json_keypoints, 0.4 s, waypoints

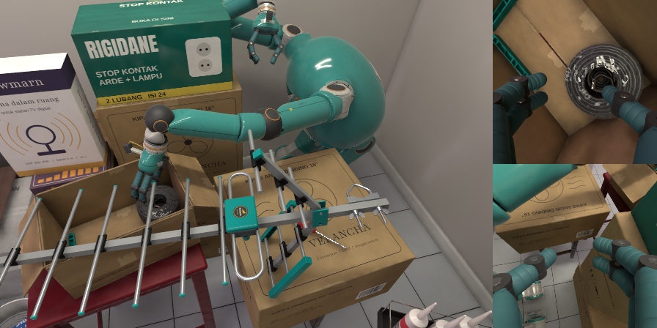R 310 85 307, 21 70 -68, 98 -17 13, 39, tips 0 -29 145, 12 27 146, -12 27 147. L 745 425 141, 33 12 -94, -47 -84 -27, 60, tips 0 39 145, 12 -38 146, -12 -38 146. Camera 611 1052 865, -16 -66 -73, -97 24 0
{"right": {"points": [284.5, 0.9, 389.4, 281.1, 89.8, 303.6, 339.0, 79.7, 311.3], "thumb": [0.0, -29.0, 145.2], "index": [11.5, 27.4, 146.3], "middle": [-11.5, 27.2, 146.7]}, "left": {"points": [706.0, 410.7, 253.8, 726.6, 391.8, 130.5, 764.1, 458.6, 152.2], "thumb": [0.0, 38.7, 144.9], "index": [11.5, -37.9, 146.4], "middle": [-11.5, -38.0, 146.4]}}

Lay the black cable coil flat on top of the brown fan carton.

{"right": {"points": [284.6, 0.9, 389.3, 281.2, 89.8, 303.5, 339.1, 79.7, 311.2], "thumb": [0.0, -29.2, 145.1], "index": [11.5, 27.6, 146.3], "middle": [-11.5, 27.5, 146.7]}, "left": {"points": [715.8, 430.2, 186.0, 734.9, 407.1, 63.2, 773.3, 474.2, 82.4], "thumb": [0.0, 38.9, 144.9], "index": [11.5, -38.3, 146.4], "middle": [-11.5, -37.8, 146.2]}}
